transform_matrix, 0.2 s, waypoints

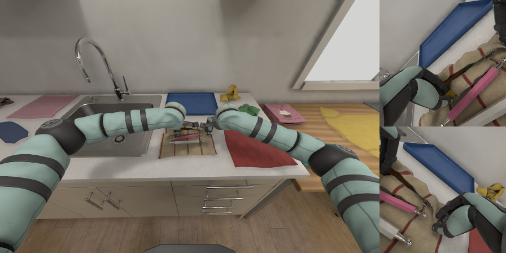R 583 -87 924, 0 17 -98, 100 0 0, 10, tips 13 28 105, 18 51 106, 3 51 105. L 577 58 929, 0 -1 -100, -98 -19 0, 8, tips 13 -29 105, 18 -49 106, 3 -50 106. Base. Head 0 35. Camera 154 0 1362, 73 0 -68, 0 -100 0
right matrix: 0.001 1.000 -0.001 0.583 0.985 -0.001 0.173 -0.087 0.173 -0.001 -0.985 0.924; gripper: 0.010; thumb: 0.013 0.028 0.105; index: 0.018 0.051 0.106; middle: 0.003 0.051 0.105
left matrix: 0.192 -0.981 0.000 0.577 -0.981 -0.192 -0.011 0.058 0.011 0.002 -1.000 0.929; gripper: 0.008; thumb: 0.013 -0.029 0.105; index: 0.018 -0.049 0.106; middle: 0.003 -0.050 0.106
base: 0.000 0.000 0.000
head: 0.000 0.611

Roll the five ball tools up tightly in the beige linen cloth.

right matrix: 0.002 1.000 -0.002 0.583 0.985 -0.001 0.173 -0.087 0.173 -0.002 -0.985 0.922; gripper: 0.012; middle: 0.003 0.053 0.106
left matrix: 0.192 -0.981 -0.001 0.576 -0.981 -0.192 0.016 0.060 -0.015 -0.002 -1.000 0.933; gripper: 0.000; thumb: 0.013 -0.040 0.102; index: 0.017 -0.044 0.104; middle: 0.003 -0.046 0.104
